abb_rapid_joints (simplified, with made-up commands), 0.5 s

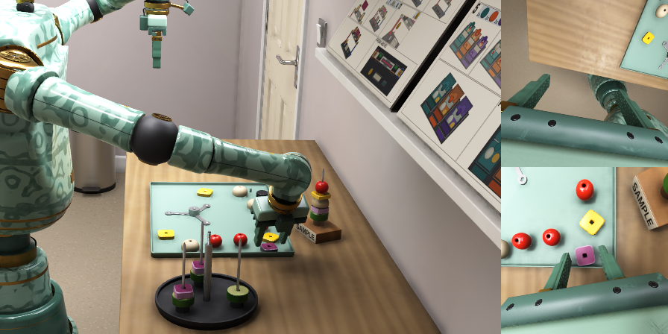R joints 83 30 -96 46 -86 86 -119, 590 -226 37, -9 45 -89, 98 20 1, 47. L joints 108 75 -75 124 163 -142 107, 348 342 302, 0 0 -100, 0 -100 0, 110. Torso joints 356. Base. Camera 312 -1795 771, 13 93 -34, 99 -12 5
T_ROB_R: MoveAbsJ [82.9,29.6,-96.2,45.8,-85.8,85.7,-118.8], v10, fine, tool0;
T_ROB_R: g_MoveTo 46.9;
T_ROB_L: MoveAbsJ [108.1,75.3,-75.4,123.8,163.1,-141.6,107.3], v10, fine, tool0;
T_ROB_L: g_MoveTo 110.0;
Set_torso [356.0];
Set_base [0.0,0.0,0.0];

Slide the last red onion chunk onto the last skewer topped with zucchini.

T_ROB_R: MoveAbsJ [81.2,28.2,-95.8,42.3,-85.1,85.4,-121.1], v30, fine, tool0;
Set_base [0.1,0.0,0.0];
